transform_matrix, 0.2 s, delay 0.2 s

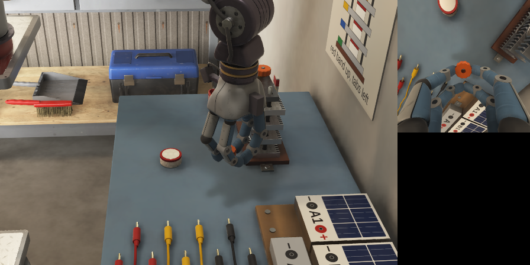R 751 -339 929, 1 0 -100, 83 56 0, 23, tips 19 -20 146, 18 19 146, -18 5 142, -18 -6 142. Camera 630 -1082 1455, 7 84 -54, 100 -7 1
matrix: -0.563 0.827 0.006 0.751 0.827 0.563 0.000 -0.339 -0.003 0.005 -1.000 0.929; gripper: 0.023; thumb: 0.019 -0.020 0.146; index: 0.018 0.019 0.146; middle: -0.018 0.005 0.142; ring: -0.018 -0.006 0.142

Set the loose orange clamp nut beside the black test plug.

matrix: -0.027 1.000 0.008 0.731 1.000 0.027 -0.002 -0.368 -0.002 0.008 -1.000 0.873; gripper: 0.008; thumb: 0.019 -0.001 0.139; index: 0.018 -0.007 0.135; middle: -0.018 -0.006 0.137; ring: -0.018 0.006 0.137
